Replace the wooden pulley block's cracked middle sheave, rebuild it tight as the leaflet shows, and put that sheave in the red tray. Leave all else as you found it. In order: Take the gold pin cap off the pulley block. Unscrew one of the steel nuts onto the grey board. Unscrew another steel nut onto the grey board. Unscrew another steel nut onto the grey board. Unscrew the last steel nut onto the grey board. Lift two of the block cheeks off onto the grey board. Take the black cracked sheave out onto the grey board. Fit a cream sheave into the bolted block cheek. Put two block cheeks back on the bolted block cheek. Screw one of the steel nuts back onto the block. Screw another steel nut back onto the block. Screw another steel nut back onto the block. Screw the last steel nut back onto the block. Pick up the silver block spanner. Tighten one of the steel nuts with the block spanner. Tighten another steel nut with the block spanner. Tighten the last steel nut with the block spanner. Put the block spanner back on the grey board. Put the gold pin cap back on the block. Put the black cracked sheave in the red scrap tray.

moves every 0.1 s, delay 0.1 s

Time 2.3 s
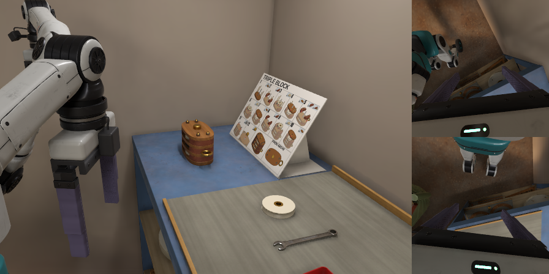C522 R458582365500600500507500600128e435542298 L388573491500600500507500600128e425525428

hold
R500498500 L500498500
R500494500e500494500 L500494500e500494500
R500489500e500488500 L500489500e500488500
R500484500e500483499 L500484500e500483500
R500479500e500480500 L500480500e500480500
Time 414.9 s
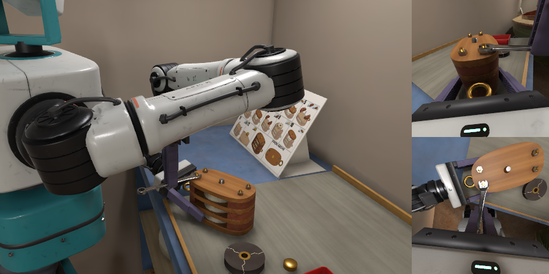C522 R480604437500600499544499410013e527524381 L509626442576531442439500421098e403565513

hold
R498499505501507501500
R497499507500512501500
R498499506501510500500
R499500503501505500500
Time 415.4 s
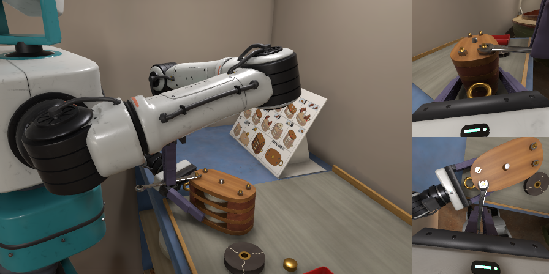C522 R479604439500600499535499406013e527524382 L509626442575531442439500421098e403565513

hold
hold
R501499498501496500500e501497496
R503499494500491500500e502497494
R503500495500492500500
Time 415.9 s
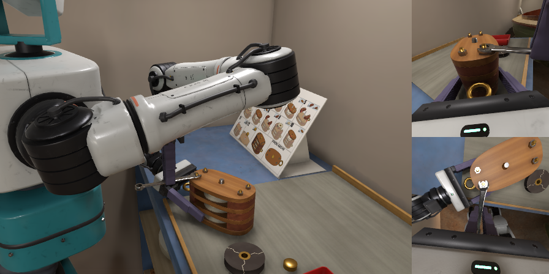C522 R479604438500600500537500407013e527524381 L509626442576531443440500420098e403566513

hold
hold
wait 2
R500499501500501500500
hold
R499500500
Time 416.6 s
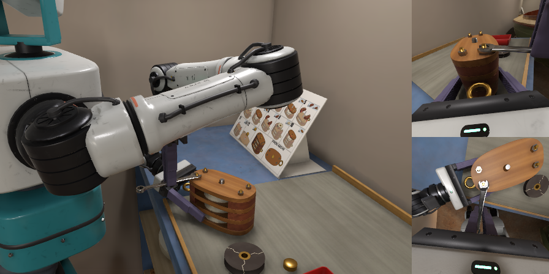C522 R479604437500600500541500409013e527524381 L509626442576531443440500420098e402567513

R498500498
R497500497
R496500496
R494500495
R495499496
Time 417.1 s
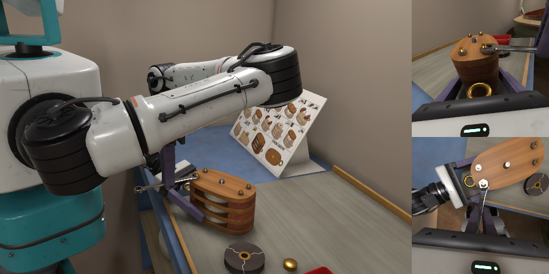C522 R478604436500600500541500409013e527523381 L509626442576531443440500420098e402567513

R496500497
R498500498
hold
hold
R507500490500486500500
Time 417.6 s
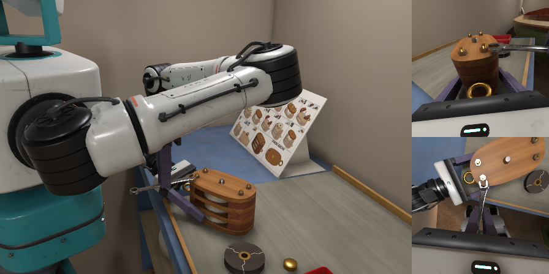C522 R476604435500600500541500409013e527523381 L509626442576531443440500420098e402567513

R513499480500471500500
R518499478500466500500
R520500482500466500500
R523500486499465500500
R525500488499465500500
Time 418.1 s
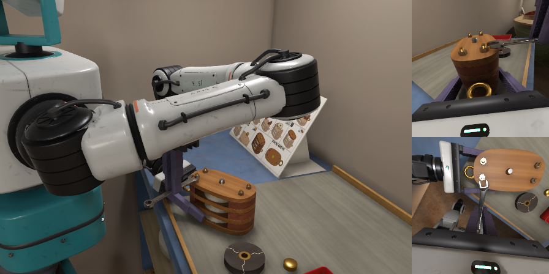C522 R485604426500600500582500443013e533526367 L509626442576531443440500420098e402567513

R526500492500466500500e506503476
R525500495500468500500e504502481
R516500498500480499500
hold
hold
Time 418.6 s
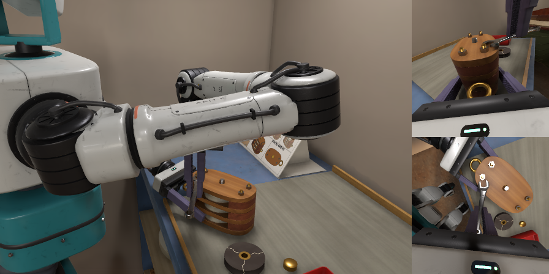C522 R496604423500600500600500490013e535528359 L509626442577531444441500420098e402567513

R500499500500500500500
hold
R500500500
R500500501
R499500504
R499501508500499500500
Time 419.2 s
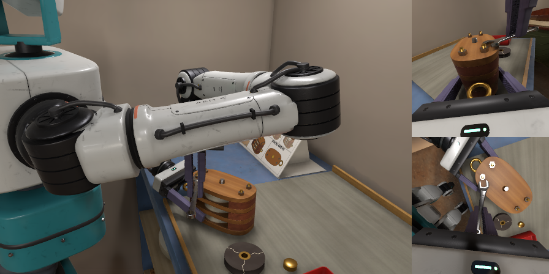C522 R496604423500600500600500490013e535528360 L509626442577531444441500420098e402567513

R499501510
R498500510
hold
hold
R500500500
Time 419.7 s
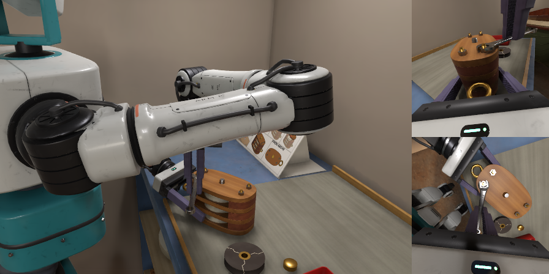C522 R495604427500600500600499491013e534528363 L509626442577531444441500420098e402567513

hold
R499500500500501500500
R496500501500505500500
R493500501500510501500
R492499501500512501500
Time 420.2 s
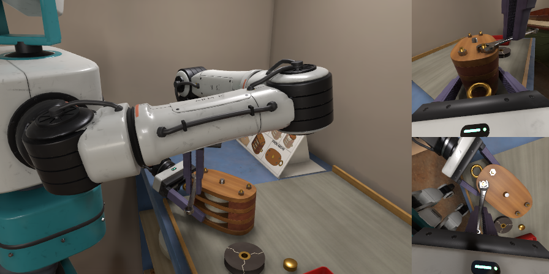C522 R494604427501600500599499485013e534528364 L509626442577531443440500420098e402567513

R491500502500513501500
R493500501500510501500
hold
hold
R494499502500509501500
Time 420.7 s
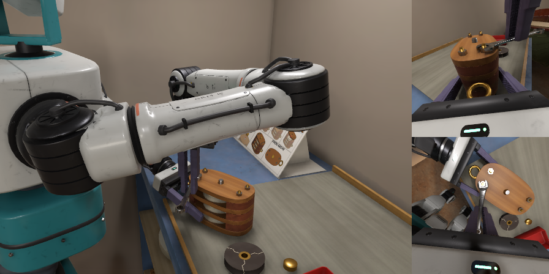C522 R492604427501600500597499475013e533527366 L508626441574531441438500422098e405564513

R491499502500514501500
R492500502500512501500
R494500502
hold
hold
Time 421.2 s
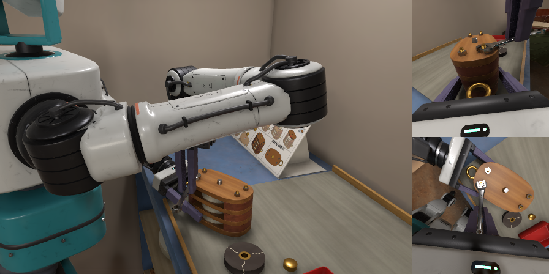C522 R491604428502600500594498465015e533527367 L508626441573531439436500423098e406562513

R499500501500498502500
R502500500500493502500
R505500499501491502500
R507500499501491501500
R505499499500494500500
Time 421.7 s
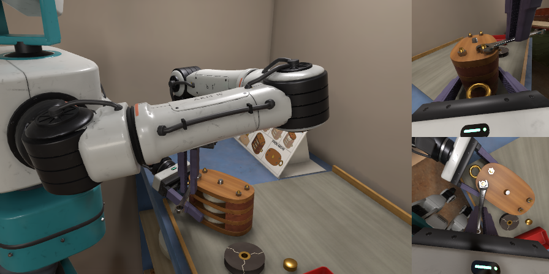C522 R493604427500600500598500478013e534528365 L509626441576531443440500420098e403566513

R502499500500498500500
hold
hold
R502500501500497500500
R503500501500495500500
R502500500
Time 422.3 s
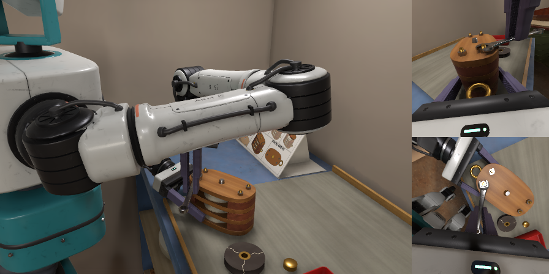C522 R494604427500600500599500483013e534528364 L509626441576531443440500420098e402567513

R501500499
R500500497
R500500496
R501500494
R501500492500499500500
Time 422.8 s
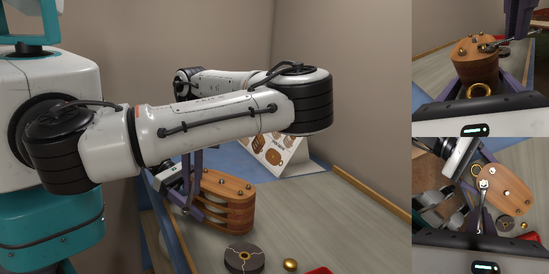C522 R494604426500600500599500484013e534528362 L509626441576531443440500420098e402567513

R501500493
R500500495
hold
hold
hold
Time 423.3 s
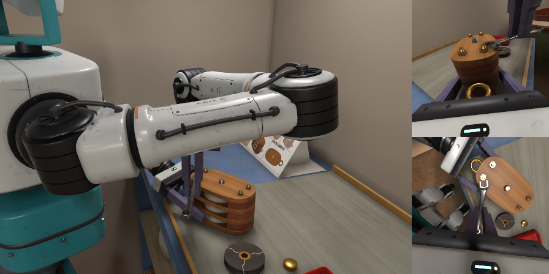C522 R494604423500600500599500485013e535528360 L509626441576531443440500420098e402567513

R501489501500495500500e498491500
R503480502500488500500
R511482508500473500500
R519491515499459500500
R523497519500453500500
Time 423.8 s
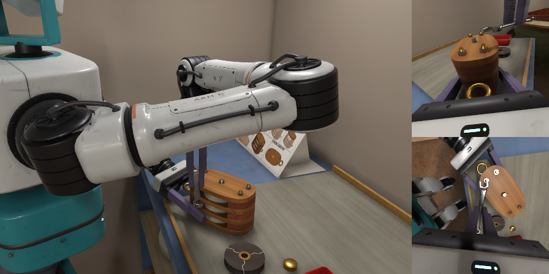C522 R500597428500600499594501533013e534526361 L509626441576531443440500420098e402567513

R525500519500451500500
R525500519501451500500
R525500519501451499500e499504508
R525500519501451499500e498502510
R525500519500451499500e498503511
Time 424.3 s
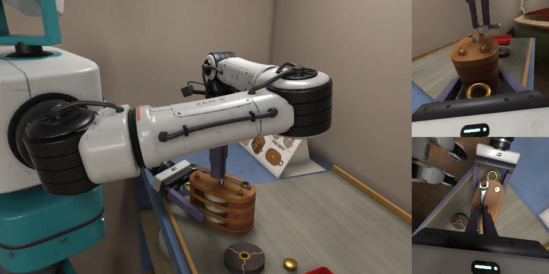C522 R514597438500600500530500595013e534530365 L509626441576531443440500420098e402567513

R525500519500451500500e497503514
R525500519500451500500
R525500520501451499500
R525499520501450499500
R524500519500450500500
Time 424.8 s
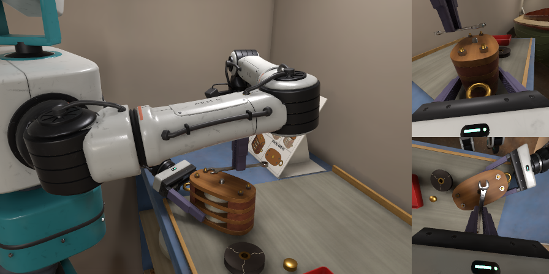C522 R526597448500600500449500586013e532532373 L509626441576531443440500420098e402567513

R524501518500452500500
R520504515501459499500
R514506511501467499500
R507505506501481499500
hold
